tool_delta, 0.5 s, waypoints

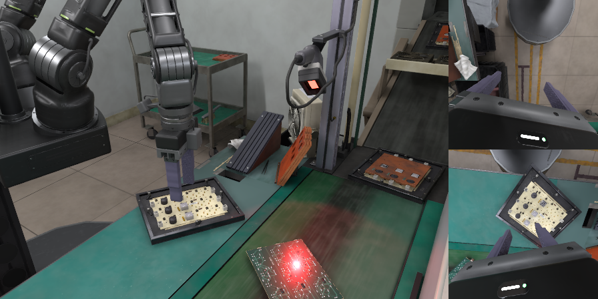R -98 426 673, 0 100 0, 28 0 96, 60. L -185 316 1225, 0 100 0, -67 0 74, 110. Camera 526, -1 45 89, 100 2 0

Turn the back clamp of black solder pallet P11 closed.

R479492532500500576454 L500500500500500500500
